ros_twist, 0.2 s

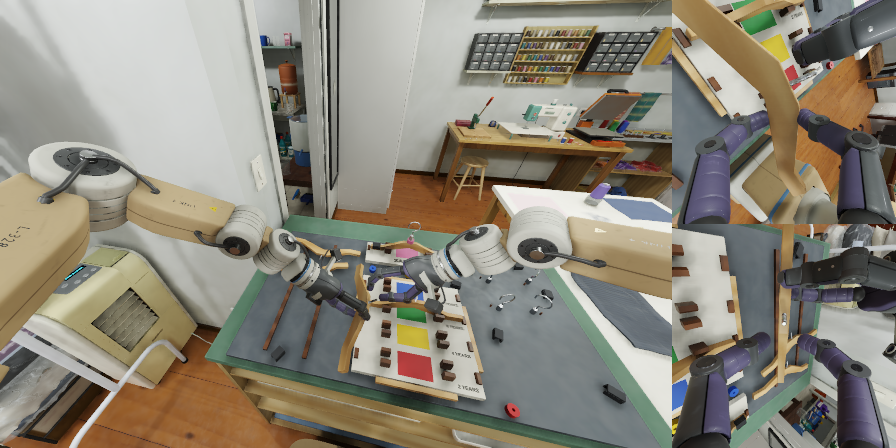R 419 -21 209, -1 70 -71, 2 71 70, 26, tips 0 -21 146, 0 21 147. L 372 17 181, 0 -71 -71, -38 -65 65, 23, tips 0 19 145, 0 -20 145. Base. Head 11 38. Camera 102 16 652, 77 15 -62, 19 -98 0

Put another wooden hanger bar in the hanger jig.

right_twist: {linear: {x: 0.000, y: 0.064, z: -0.068}, angular: {x: 0.00, y: 0.01, z: -0.04}}
right_gripper: {position: 0.026}
right_thumb: {thumb_x: 0.000, thumb_y: 0.000, thumb_z: 0.000}
right_index: {index_x: 0.000, index_y: 0.000, index_z: 0.000}
left_twist: {linear: {x: 0.000, y: 0.000, z: 0.000}, angular: {x: 0.00, y: 0.00, z: 0.00}}
left_gripper: {position: 0.009}
left_thumb: {thumb_x: 0.000, thumb_y: 0.000, thumb_z: 0.000}
left_index: {index_x: 0.000, index_y: 0.000, index_z: 0.000}
cmd_vel: {linear: {x: 0.000, y: 0.000}, angular: {z: 0.00}}
head: {pan: 0.00, tilt: 0.00}
